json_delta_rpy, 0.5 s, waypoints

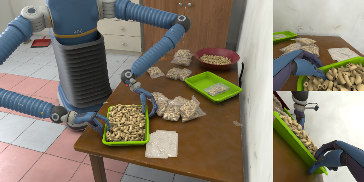R 833 -94 433, 44 50 -74, 34 68 65, 35, tips 15 17 144, 24 66 142, 6 66 142, -8 31 70. L 809 151 430, 62 -34 -71, -44 -90 5, 30, tips 14 -17 145, 23 -63 142, 6 -63 142, -10 -67 137. Camera 1728 -307 1225, -77 35 -53, 43 90 -5

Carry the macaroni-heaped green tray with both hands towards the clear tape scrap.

{"right": {"position": {"x": 0.7, "y": -0.6, "z": 1.1}, "rotation": {"roll": -0.1, "pitch": 0.0, "yaw": 0.0}, "thumb": {"thumb_x": 0.1, "thumb_y": -0.1, "thumb_z": 0.0}, "index": {"index_x": 0.0, "index_y": -1.0, "index_z": 0.0}, "middle": {"middle_x": 0.0, "middle_y": -0.3, "middle_z": 0.4}, "ring": {"ring_x": 0.0, "ring_y": 0.0, "ring_z": 0.1}}, "left": {"position": {"x": 1.8, "y": 5.2, "z": 0.6}, "rotation": {"roll": -0.5, "pitch": -0.1, "yaw": 0.0}, "grip": 0.25, "thumb": {"thumb_x": 0.0, "thumb_y": -1.0, "thumb_z": 0.0}, "index": {"index_x": 0.0, "index_y": 0.1, "index_z": 0.0}, "middle": {"middle_x": 0.0, "middle_y": 0.1, "middle_z": 0.0}, "ring": {"ring_x": -1.0, "ring_y": 3.1, "ring_z": -0.1}}}
